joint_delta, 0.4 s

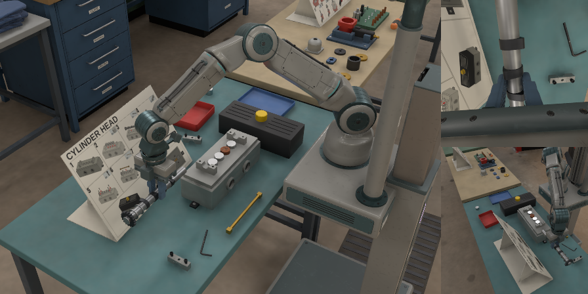R joints -34 47 29 80 -24 58 -22, 441 486 144, 0 2 -100, -100 1 0, 24. Torso joints 554. Camera -288 1296 1144, 43 -66 -61, -84 -54 0

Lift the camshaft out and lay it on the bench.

R467575483448484465510478
